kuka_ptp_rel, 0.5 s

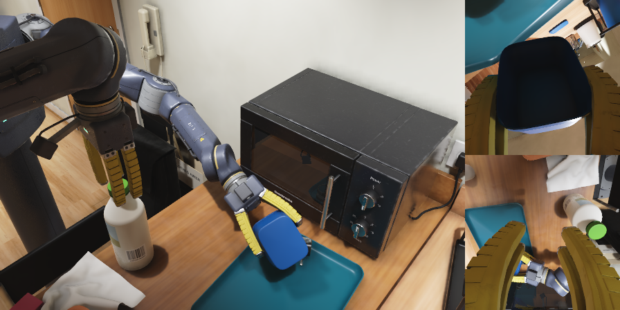R joints 127 50 -110 89 -110 124 -54, 580 -379 1280, 0 0 -100, -75 67 0, 45. L joints 72 -7 -79 46 44 -21 10, 861 -244 1040, 70 -63 -32, 70 56 43, 90. Camera 861 -839 1738, -14 78 -62, 99 17 -1

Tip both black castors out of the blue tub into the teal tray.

R: GRIP(43.9)
L: PTP_REL {A1 -0.57, A2 0.33, A3 1.16, A4 0.22, A5 0.03, A6 0.41, A7 1.08}
L: GRIP(85.7)
